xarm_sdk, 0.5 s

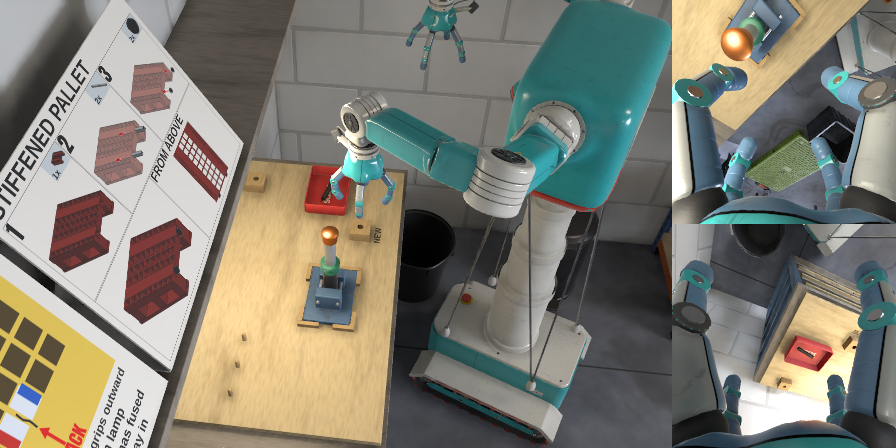R 390 -48 360, 0 0 -100, 0 100 0, 126, tips 0 -73 123, 72 0 123, 0 72 123, -72 0 123. L 315 489 353, 0 1 -100, 35 -94 -1, 78, tips 0 46 123, 46 0 123, 0 -45 123, -46 0 123. Base. Camera -129 1389 1388, 33 -58 -74, -87 -49 0
right.set_servo_cartesian([390.1, -48.0, 360.2, 180.0, -0.1, -180.0])
right.set_gripper_position(850)
right.move_thumb(0.0, -72.6, 123.2)
right.move_index(72.4, 0.0, 123.3)
right.move_middle(0.0, 72.4, 123.3)
right.move_ring(-72.4, 0.0, 123.3)
left.set_servo_cartesian([315.2, 489.1, 353.5, -179.5, 0.0, 20.5])
left.set_gripper_position(528)
left.move_thumb(0.0, 46.3, 123.5)
left.move_index(45.5, 0.0, 123.0)
left.move_middle(0.0, -45.4, 123.4)
left.move_ring(-46.1, 0.0, 123.4)
base.move(0.0, 0.0, 0.0)

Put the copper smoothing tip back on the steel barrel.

right.set_servo_cartesian([390.7, -47.5, 360.0, 180.0, 0.0, -180.0])
right.move_ring(-72.3, 0.0, 123.3)
left.set_servo_cartesian([313.1, 488.4, 353.2, -179.7, 0.2, 20.5])
left.set_gripper_position(536)
left.move_thumb(0.0, 46.7, 123.5)
left.move_index(46.4, 0.0, 123.0)
left.move_middle(0.0, -46.3, 123.4)
left.move_ring(-46.7, 0.0, 123.4)
base.move(0.1, 0.2, 0.0)
